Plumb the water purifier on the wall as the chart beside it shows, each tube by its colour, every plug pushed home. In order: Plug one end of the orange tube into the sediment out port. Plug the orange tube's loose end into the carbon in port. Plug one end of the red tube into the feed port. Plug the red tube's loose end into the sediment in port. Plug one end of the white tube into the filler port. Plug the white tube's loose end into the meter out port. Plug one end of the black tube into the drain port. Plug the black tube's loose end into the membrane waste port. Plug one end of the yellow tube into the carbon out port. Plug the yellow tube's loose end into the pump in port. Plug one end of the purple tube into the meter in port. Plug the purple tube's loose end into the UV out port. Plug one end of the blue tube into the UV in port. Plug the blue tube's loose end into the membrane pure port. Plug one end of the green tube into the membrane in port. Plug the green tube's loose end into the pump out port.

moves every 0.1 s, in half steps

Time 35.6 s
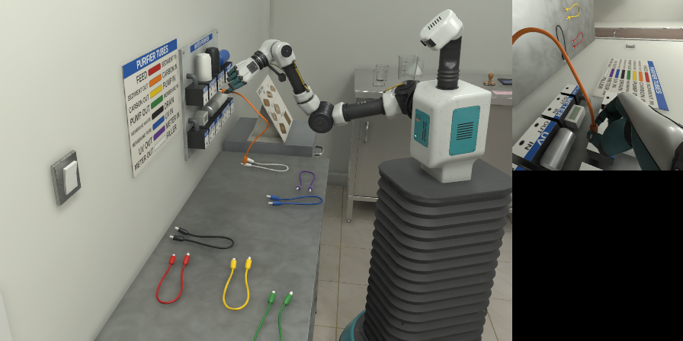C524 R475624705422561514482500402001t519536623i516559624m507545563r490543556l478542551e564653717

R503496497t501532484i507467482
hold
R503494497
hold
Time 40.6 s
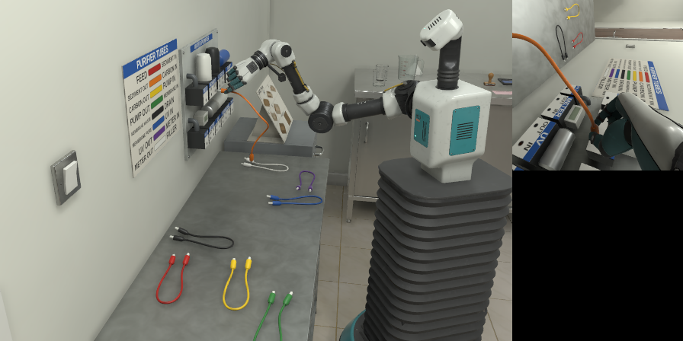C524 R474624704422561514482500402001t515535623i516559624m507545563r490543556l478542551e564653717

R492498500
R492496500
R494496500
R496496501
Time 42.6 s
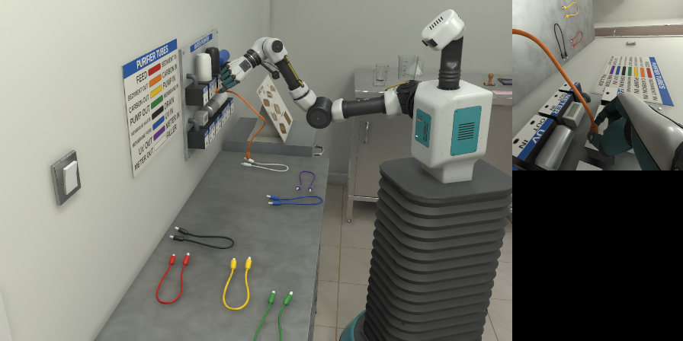C524 R469624705425564513482499402002t518535623i516559624m507545563r490543556l478542551e560647712

R484500506
hold
R493500504
R500500502t502533483i506469483
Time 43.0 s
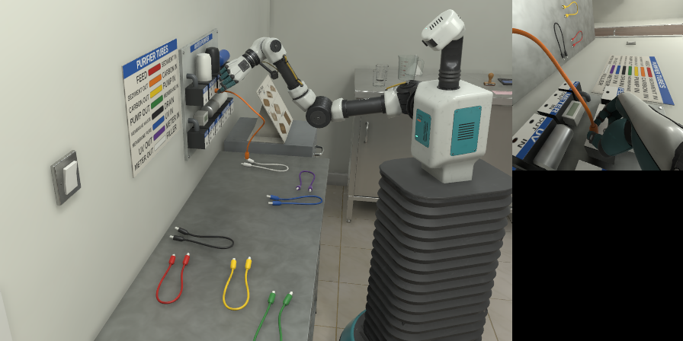C524 R468624705425564513482499402002t518535623i516558624m507545563r490543556l478542551e560646712

R504500501
R508500500
R511498499
R511498499
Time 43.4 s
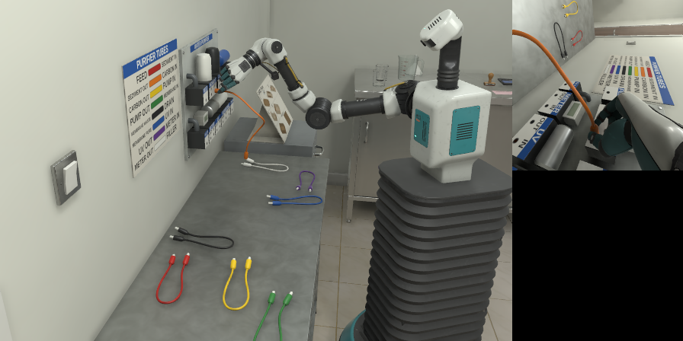C524 R468624705424564514482499402002t516535623i516559624m507545563r490543556l478542551e560648713

R509496498
hold
hold
hold
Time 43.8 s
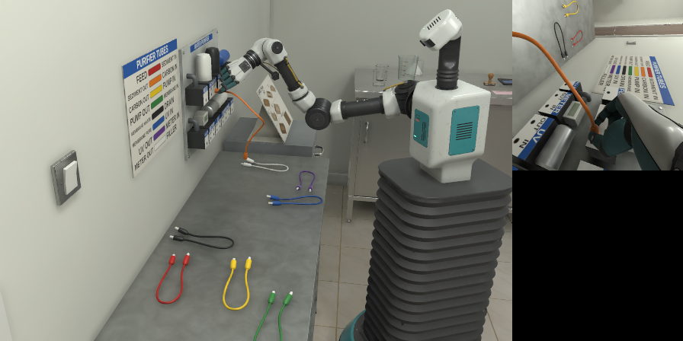C524 R468624705424564514482499402002t516535623i516559624m507545563r490543556l478542551e561648713

hold
R504496499t505529487i506472486
R500496500t502513496i502487496
Rt500499500i500501500
Rt500497500i500503500
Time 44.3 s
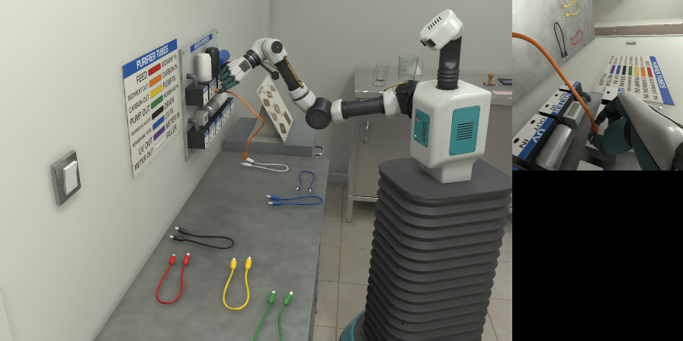C524 R469624705424564514482500402003t516534623i516560624m507545563r490543556l478542551e560648713

Rt500496500i500504500
R504494499t500491500i500507500m500499504r500498504l501498502
R523478498t499493501i499508501l500499503
R548460498i499504501m500500507r500498507l501498505
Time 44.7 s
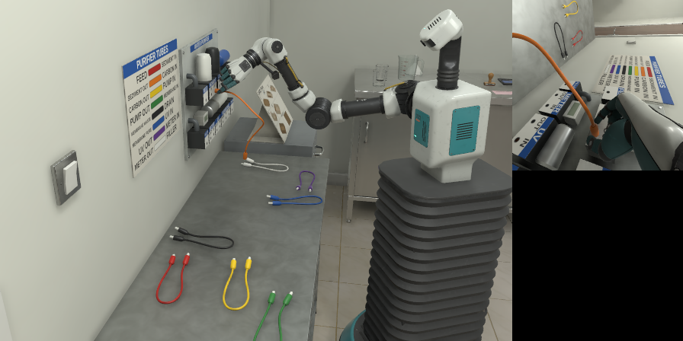C524 R469623706425564514482500402014t516526624i515568625m507544566r490541559l478541553e560647713

R577454507497504497500m500500506l500499504
R592464521494510490500i500499500m500500503r500500504
R588494551488520481500m500500502r500500502l500500502
R572526574483530471500m499500502r500500502
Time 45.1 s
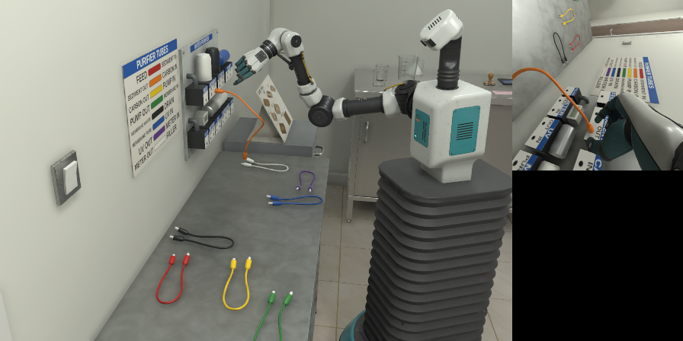C524 R486617711430569517474497403016t515525624i515569625m507544571r490540564l478540557e566649725

R541552572476536465500r500500502l500500502
R516564551471540466500m500500502
R497574530469542467500m500500502l501500501
R488576522471544470500
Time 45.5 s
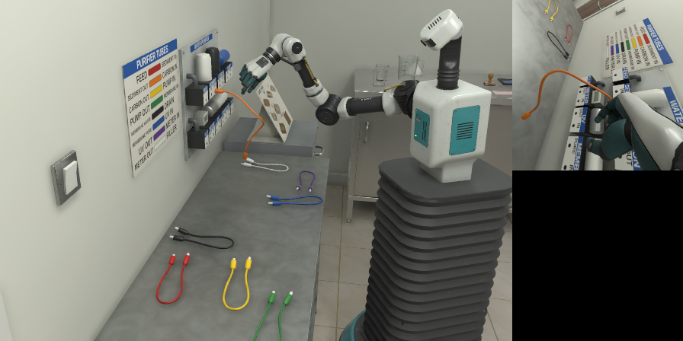C524 R491631723454587518447489416016t515525624i515569625m506543573r490540566l478540559e574652736

R483580516472546470500
R482584514472546472500
R483590510472546472500
R485594511474548473500
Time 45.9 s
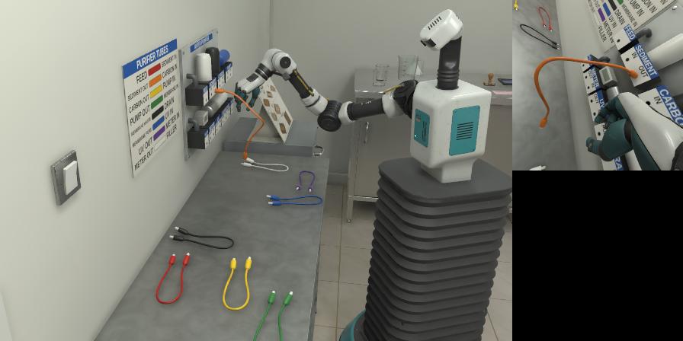C524 R488650726479597510421489440016t515525624i515569625m506543574r490540566l479540559e575658734

R488596507476548473500
R493596504479546476500
R499588498484538482500
R503584488489530487500
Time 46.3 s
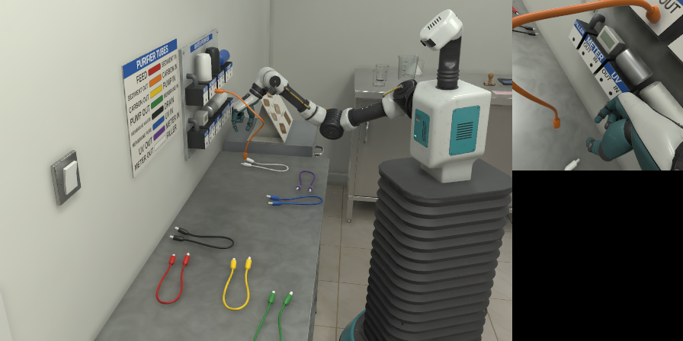C524 R486670727498600499405498470016t515525624i515569625m506543574r490540566l479540559e577665730

R505568479496516493500
R509548473499506498500
R507522479
hold
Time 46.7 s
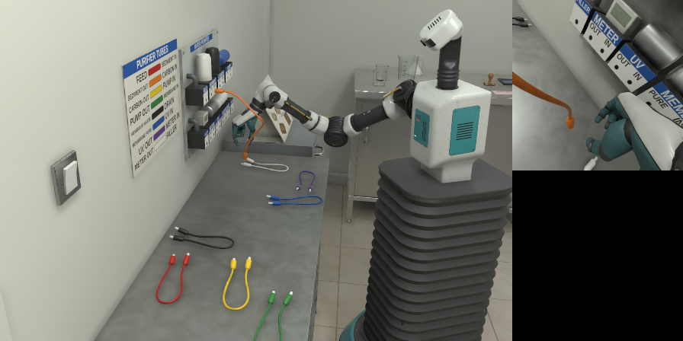C524 R488682723501600496403500477016t515525624i515569625m506543574r490540566l479540559e580671728

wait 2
R502496499
R503498497
R504508483
R506520468
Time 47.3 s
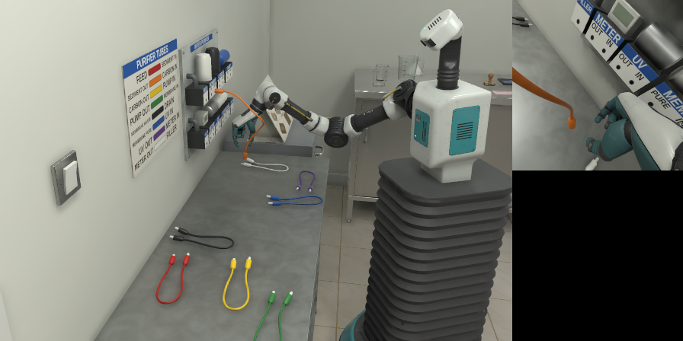C524 R488683722501600496403500477016t515525624i515569625m506543574r490540566l479540559e581672728

R508526461
R510522461
R510516468
R509510473
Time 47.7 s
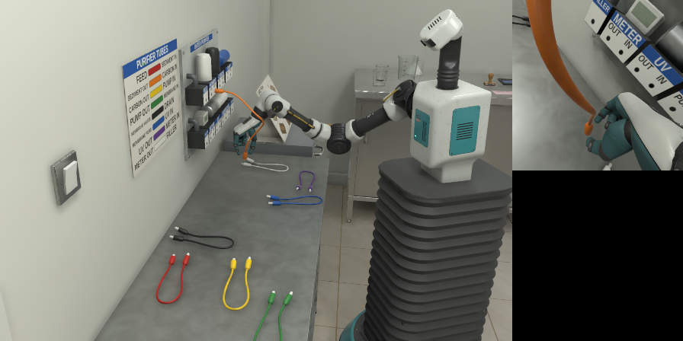C524 R489688714501600496403500477016t515525624i515569625m506543574r490540566l479540559e582677723

R506506485
hold
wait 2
R502494499
Rt501508499i501492499m500500499r500500499
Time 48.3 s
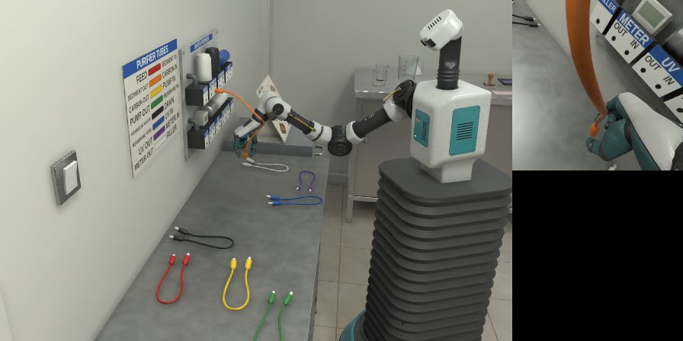C524 R490689713501600496403500477016t515525624i515569625m506543574r490540566l479540559e583678722

R500494498t500504500i500496500m500501500r499500500
Rt500503500i500496500
Rt501512497i502488497m500500499r500500499l500500499
Rt500501500i500499500m500500501r501500500l500499500
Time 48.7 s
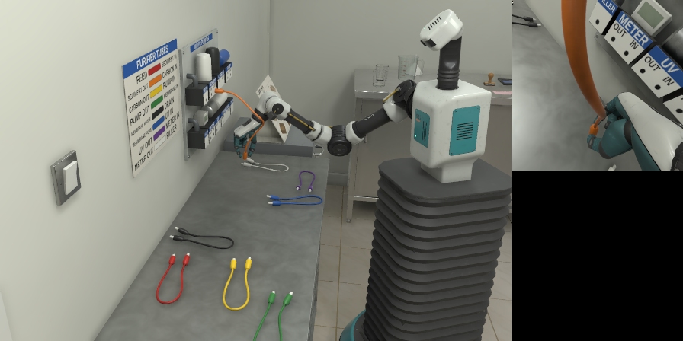C524 R489689713501600496403500477006t516532623i516561625m506544574r490540566l479540559e582678722

Rt500509498i501491498m500500499r500500499l500500499
Rt501513496i502487495m500500497r500500497l500500497
Rt503523490i504476489
Rt504530486i505471485m500500497r500500497
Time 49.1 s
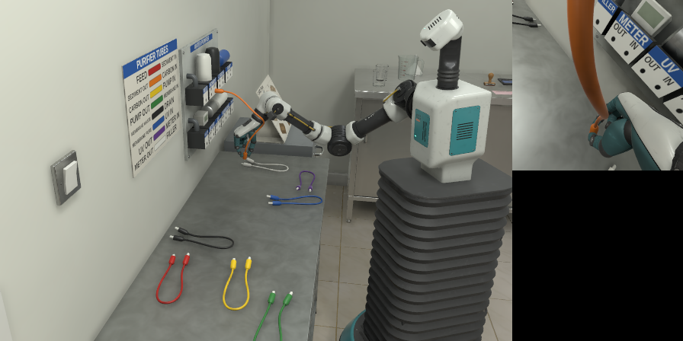C524 R489689713501600496403500477002t515534623i517559624m506544571r490540563l478539556e582678722

Rt504532484i505469483m500500497r500500497l501501498
Rt504534483i506467482m500500497l501501498
Rt505534483m500500497r500500497l501501498
Rm500500497l500500498
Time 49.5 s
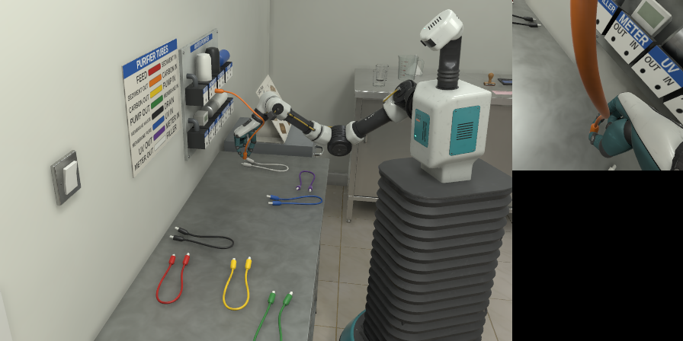C524 R489689713501600496403500477001t515535623i517559624m506544567r490540560l479540554e582678722

Ri506467481m500500497r500501497l500500498
hold
Rm500501498l500501499
Rm500501498r499501499l500501499
hold
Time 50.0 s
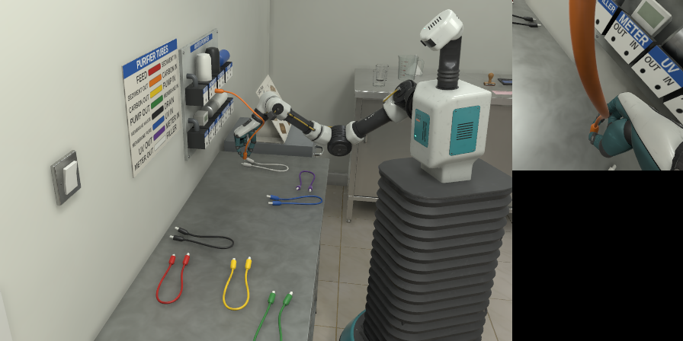C524 R489689713501600496403500477002t515535623i516559624m506545563r490542557l478541551e582678722

hold
R512476518502498500500r500502499
R520456536505492503500
R519434538514478512500
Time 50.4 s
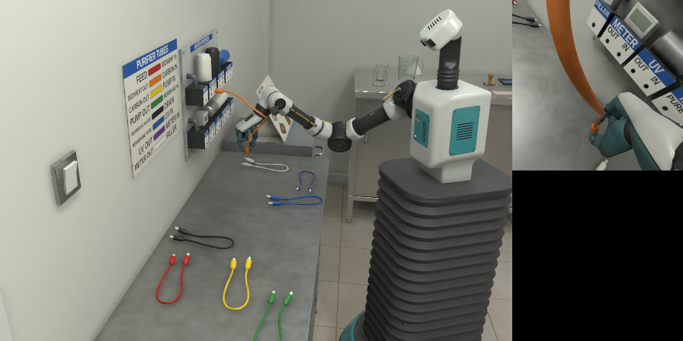C524 R491684718499600499404499473002t515535623i516559624m506545563r490543556l478541551e584676727

R513422524522466520500
R505414512527456525500
R503416505530454526500
R501418502534454527500
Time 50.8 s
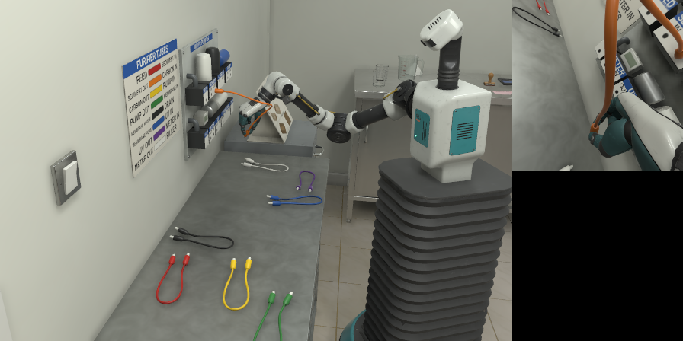C524 R491667721479597516418491444002t515535623i516559624m506545563r490543556l478541551e584670735

R503418503536454528500
R506418501537454526500
R508418500537456526500
R509420496538456528500
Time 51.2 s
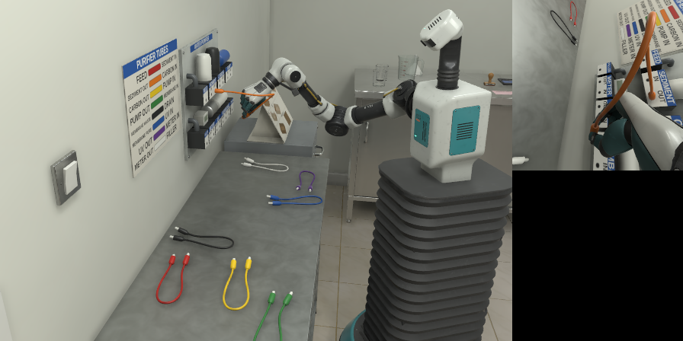C524 R491650722454584529442495419002t515535623i516559624m506545563r490543556l478541551e583664739

R507422496538458528500
R505422495540458529500t507534482
R503422497541460527500
R500422498540462529500
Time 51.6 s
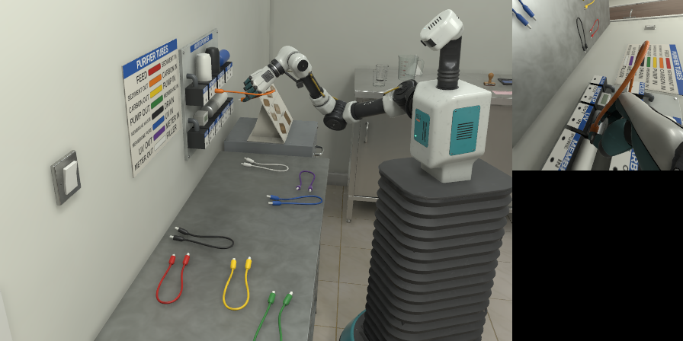C524 R491634722429563532467511406002t516535623i516559624m506545563r490543556l478541551e582658741

R492426500538466528500
R470442505530474522500
R450464508519484513500
R444484500509492504500
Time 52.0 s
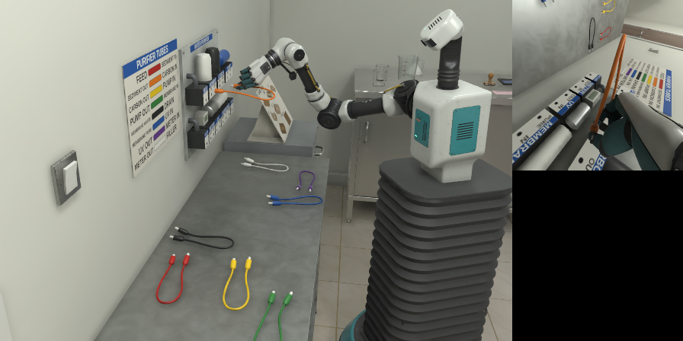C524 R483624723416546529481525405002t516535623i516559624m506545563r490543556l478541551e575655735

R452496492504496499500
R473498491502498499500
hold
hold
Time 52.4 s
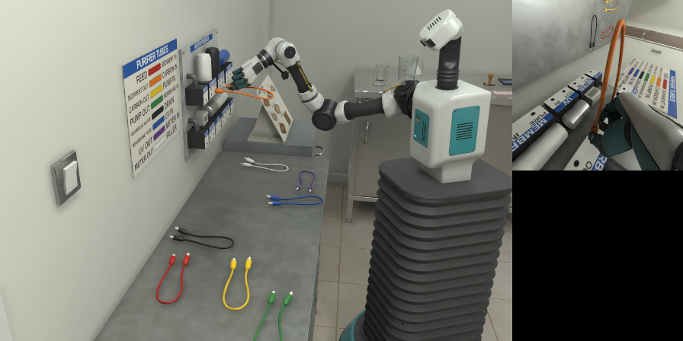C524 R477624722416547529482526405002t516535623i516559624m506545563r490543556l478541551e569653727

hold
hold
hold
hold
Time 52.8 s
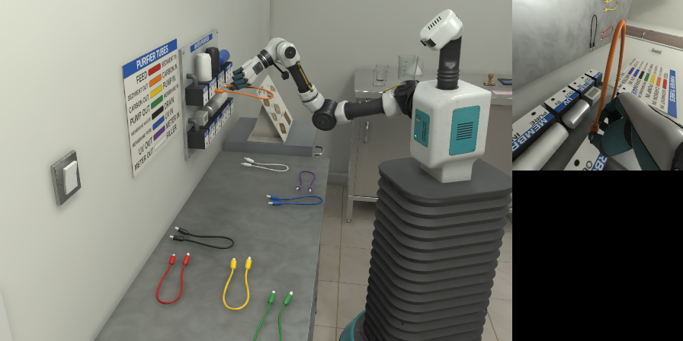C524 R477624722416547529482526405002t516535623i516559624m506545563r490543556l478541551e569654727

hold
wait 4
R497496497
R491494496
R486494497
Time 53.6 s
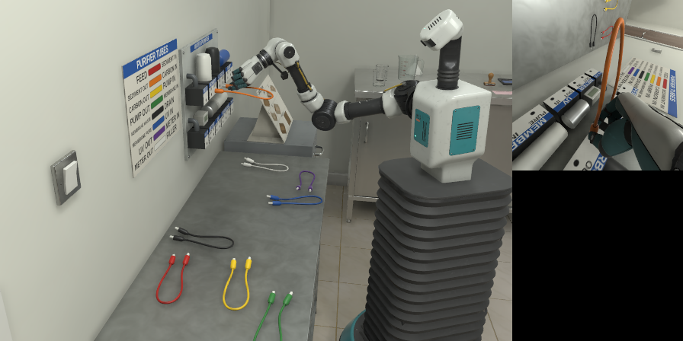C524 R476624722416547529482526405002t516535623i516559624m506545563r490543556l478541551e568653726

R490496499
R492496500
R494496500
R496496501500496500500
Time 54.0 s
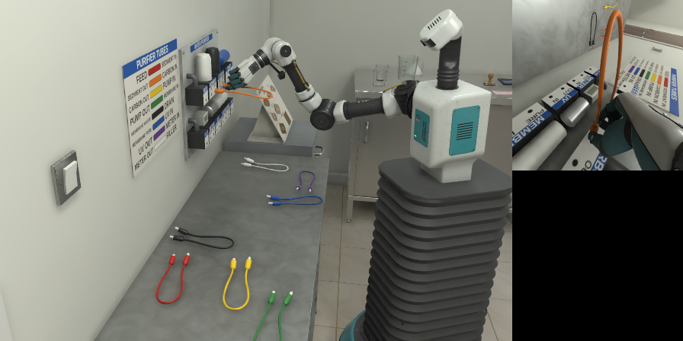C524 R474624722416547529482526405002t517535623i516559624m506545563r490543556l478541551e566652724

R497496503500492502500t505533483i507466481
R497496503500492502500
R497498503502494500500
R497498503502496500500
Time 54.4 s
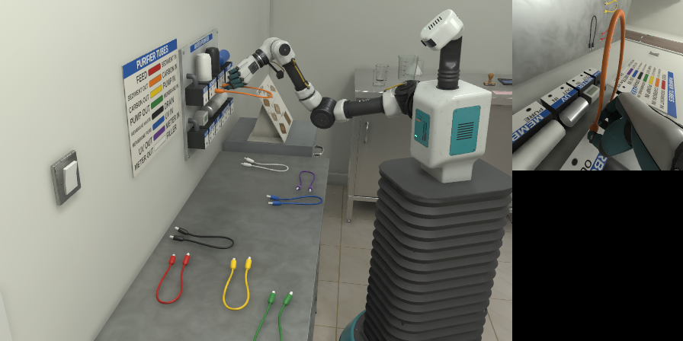C524 R473624723415546525487526404002t518535623i516559624m506545563r490543556l478541551e567651725

hold
Rt502533483
hold
R498498501
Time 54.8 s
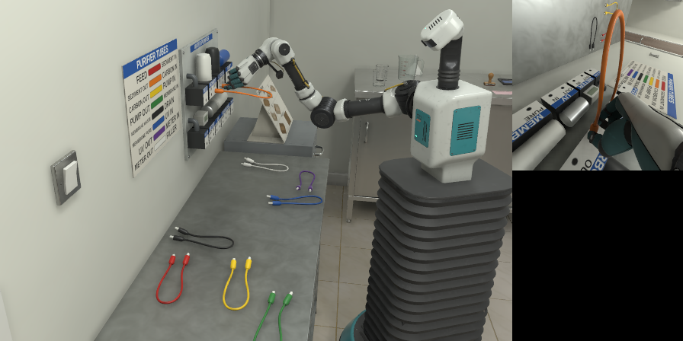C524 R473624723415546524488526404002t518535623i516559624m506545563r490543556l478541551e567651725

R494498500
R492496500
R491496502
R489498503
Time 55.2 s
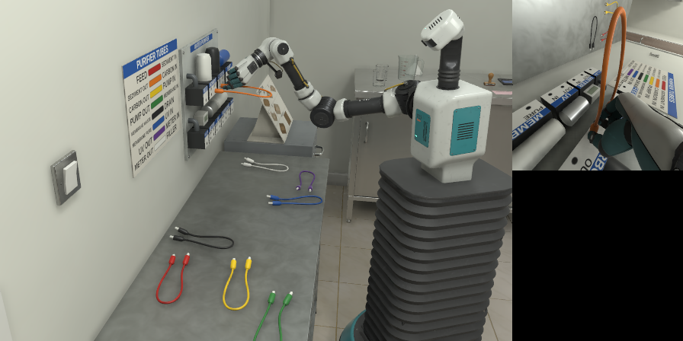C524 R472624723415546524488527404001t517535623i516559624m506545563r490543556l478541551e566650724

R486498505
R484498504
R482500506
R482500506t500532484i507466480
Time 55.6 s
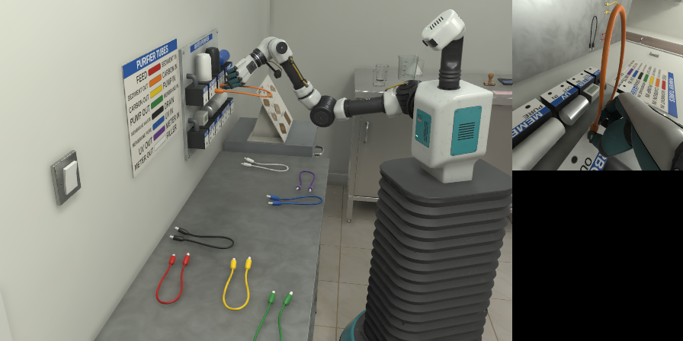C524 R471624723415546524488526404001t518536623i516559624m506545563r490543556l478541551e565649723

hold
Rt502534483i507466481
R494498500
R500498500
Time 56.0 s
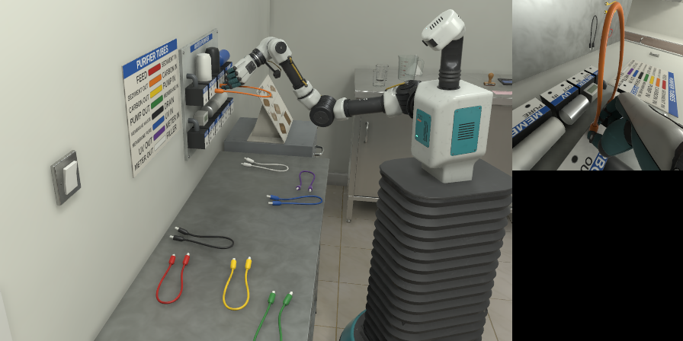C524 R471624723415546524488526404001t518535623i516559624m506545563r490543556l478541551e565649723

R505498497
R507498498
R507498498
hold
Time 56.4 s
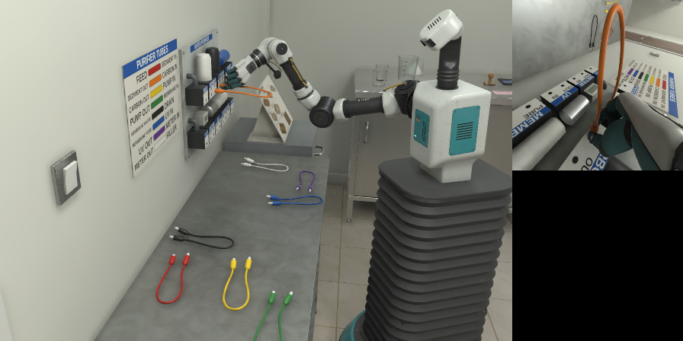C524 R471624723414546524487526404002t517535623i516559624m506545563r490543556l478541551e566650724

R507496498
hold
R505496497t503527488i505474487
R500496498t501509497i502491497
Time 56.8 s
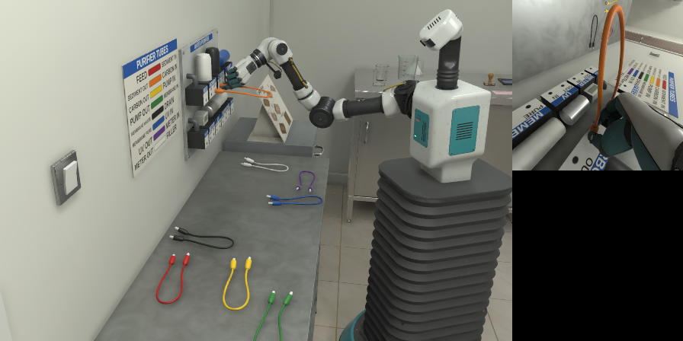C524 R471624723414546524487526404002t517535623i516559624m506545563r490543556l478541551e566650725

R499496498t500499500i500501500
Rt500497500i500503500
Rt499495500i499504500
Rt499491500i499508500m500498503r500498503l500500503
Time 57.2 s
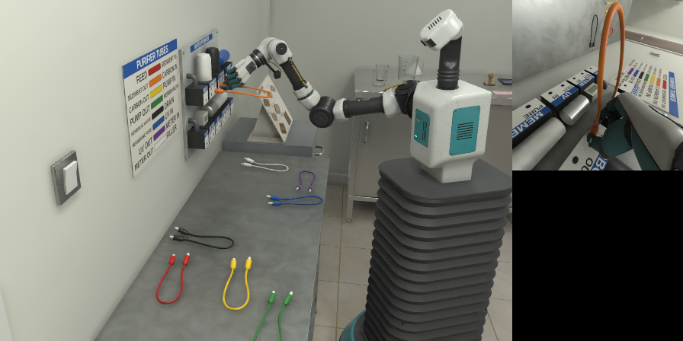C524 R471624723415546524487527404009t517530623i516563625m506545563r490543556l478541551e566650724

R503492497t498493501m500499507r500499503l500499503
R517474492i500503501m500499505r500498506l501497504
R534454486500500502500i500501501m500500506r500499503l501498505
R558442475500502502500m500500502l500500503
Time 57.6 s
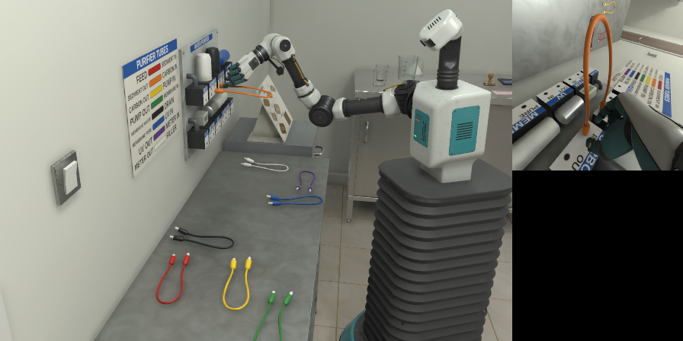C524 R475619722414545524487526404017t515524624i515569626m507543570r490541562l479539557e565649724

R570444466497506503500m500500502r500500502l500500503
R564450458492512506500m500500502
R550460457489518512500r500500502
R535470461488520514500m500500502r500500502
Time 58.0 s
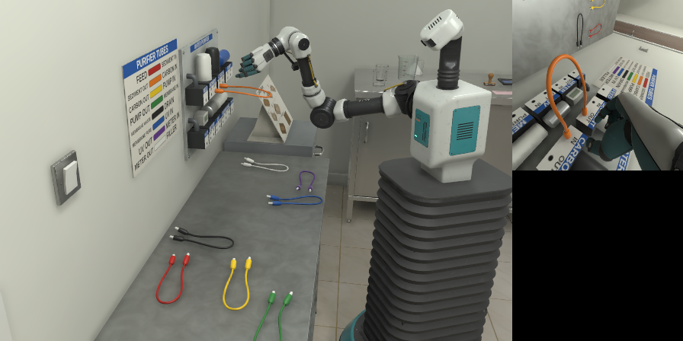C524 R487609714414542530476520405017t515524624i515569626m507543572r490541564l478539559e566651725

R525478467489516512500m500501502r500500502
R513486483492508506500
Rr500499501
R504494499
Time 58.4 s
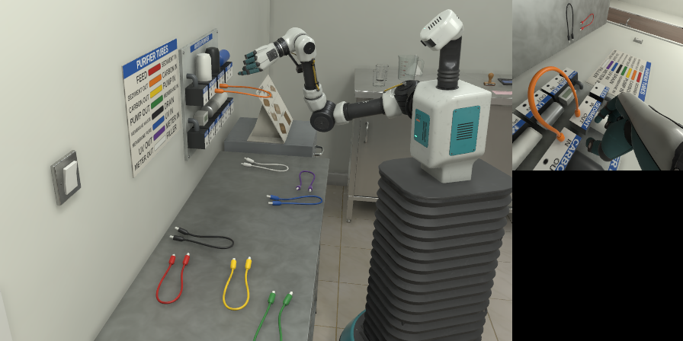C524 R489607711414540533470514406017t515524624i515569626m507544574r490540566l478539559e566653723

hold
hold
B503503504
B509508512
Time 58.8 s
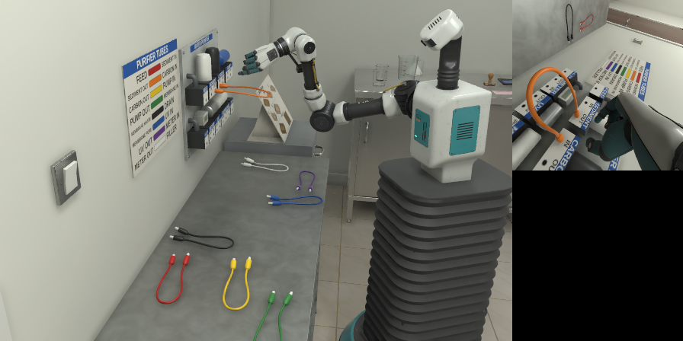C524 R488607710414540532471514405017t515524624i515569626m507544574r490540566l478539559e566653722

B517514521
B524520530
Rl500500501 B529526538
B534532545
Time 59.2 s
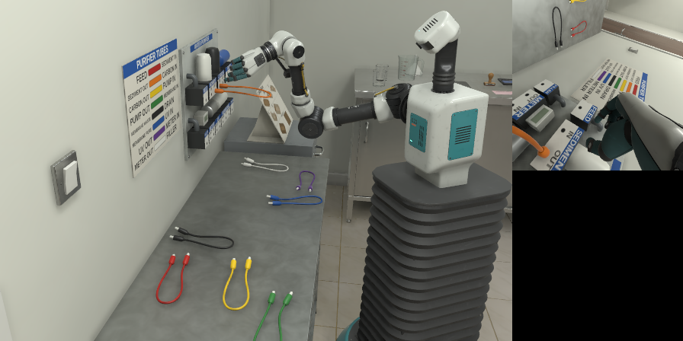C524 R475607681411540524480514403017t515524624i515569626m507544574r490540566l478539560e553653703

B538535550
B542539555
B545541558
B547543561
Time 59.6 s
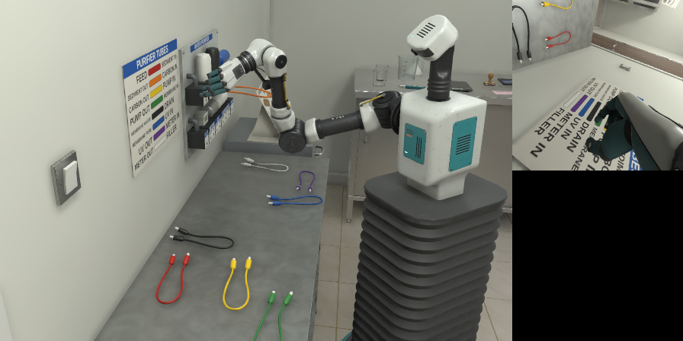C524 R459607631409540509496514401017t515524624i515569626m507544574r490540566l478539560e533653667

B548545563
B546544561
R508494502 B546543561
B543540558
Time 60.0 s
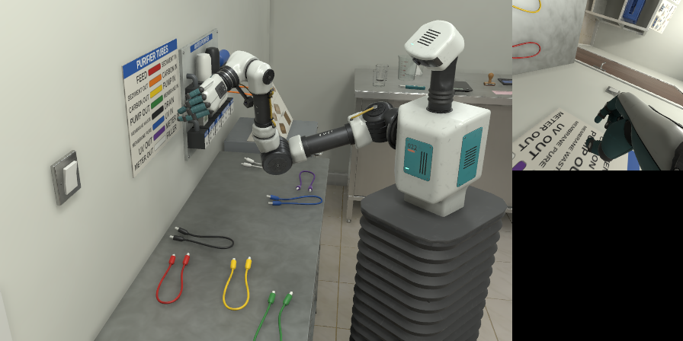C524 R451607572409540493514515402017t515524624i515569626m507544574r490540566l478539560e517653621

B540537553
B536533547
B532529541
B526523534
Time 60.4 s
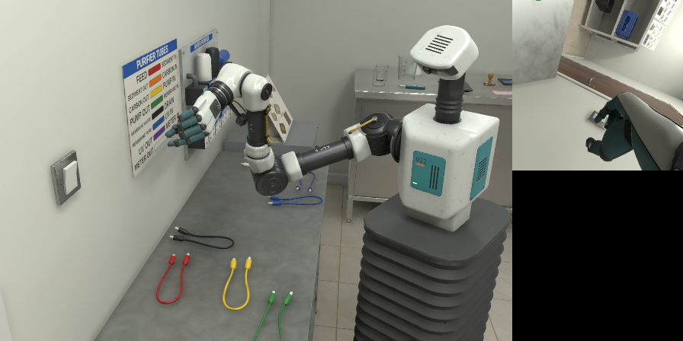C524 R452608528410540481527515405017t515524624i515569626m507544574r490540566l478539560e511653585

B520517525
B513512517
B506505508
hold
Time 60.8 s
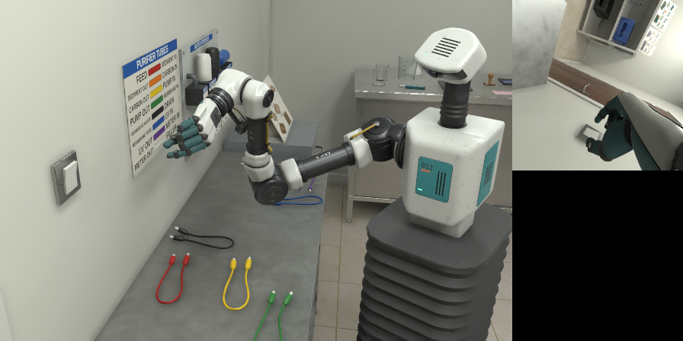C524 R454607515411540477531515406017t515524624i515569626m507544574r490540566l478539560e510653571

hold
hold
hold
hold
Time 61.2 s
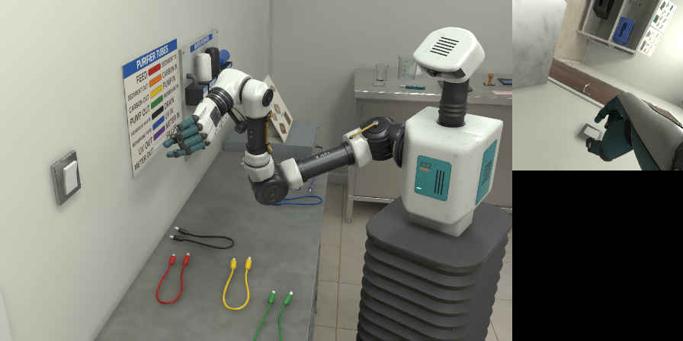C524 R454608516411540477531514406017t515524624i515569626m507544574r490540566l478539560e510653570

hold
hold
hold
hold
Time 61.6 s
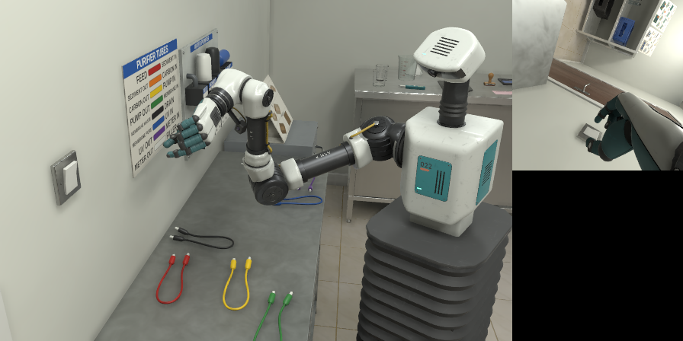C524 R454607516411540477531514406017t515524624i515569626m507544574r490540566l478539560e510653570

hold
R493510504498510493500
R479528511496520484500
R467546516496530476500
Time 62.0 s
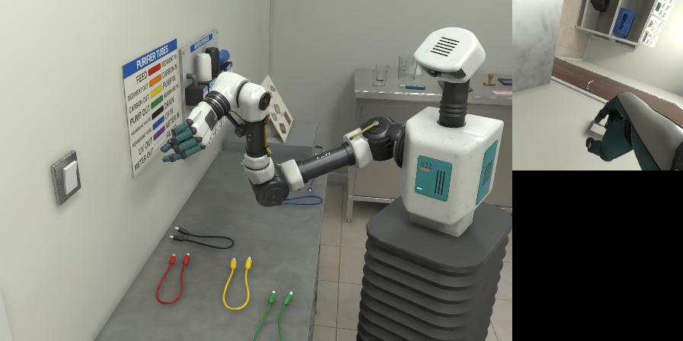C524 R450612517413546484523511403017t515524624i515569626m507544574r490540566l478539560e511654570

R457558522495538472500
R454568526493546469500
R457574530493550471500
R463578534495554472500
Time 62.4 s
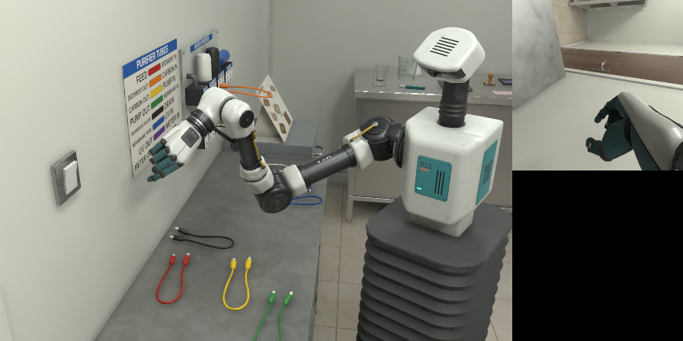C524 R441628524424564509492505400017t515524624i515569626m507544574r490540566l478539560e513658568

R466580537494556474500
R472582536496556476500
R476584539497558479500
R481584541499560481500
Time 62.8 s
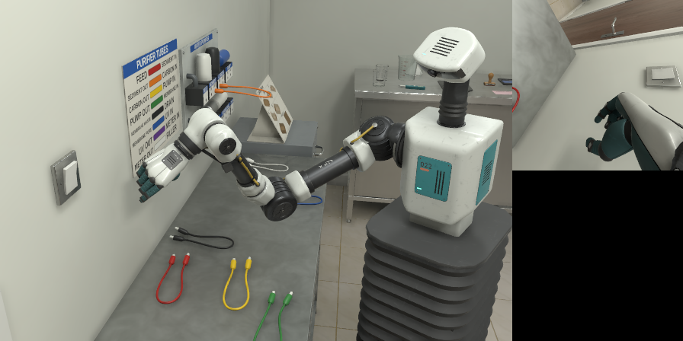C524 R435646533445576534454506411017t515524624i515569626m507544574r490540566l478539560e515663565

R487586542502560484500
R493582544505560489500
R497582545506560493500
R502580548507562498500
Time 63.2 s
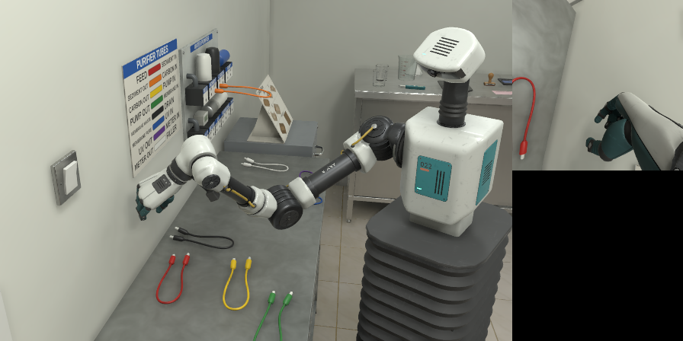C524 R434664543471579554422513439017t515524624i515569626m507544574r490540566l478539560e519668563

R507578547510560502500
R513574547515560508500
R517576546518558511500
R520568542519554515500
